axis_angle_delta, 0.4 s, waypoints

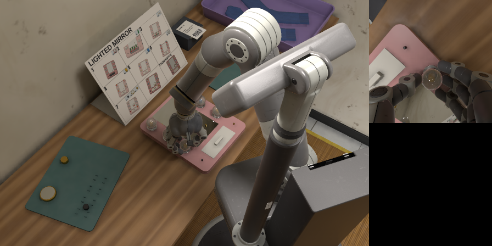R 377 190 64, -1 0 -100, 22 97 0, 36, tips 0 -28 175, 30 21 176, 0 31 179, -30 21 176. Base. Camera -357 431 1270, 55 -18 -81, -31 -95 0

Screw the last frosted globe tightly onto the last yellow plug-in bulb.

position: 0.0 0.1 0.0; rotation: 0.00 -0.01 -1.00 53.1; gripper: 2.2; thumb: 0.0 1.2 -0.3; index: 0.0 0.0 0.0; middle: 0.0 -1.2 -0.3; ring: 0.0 0.1 0.0
base: 0.0 0.0 0.0
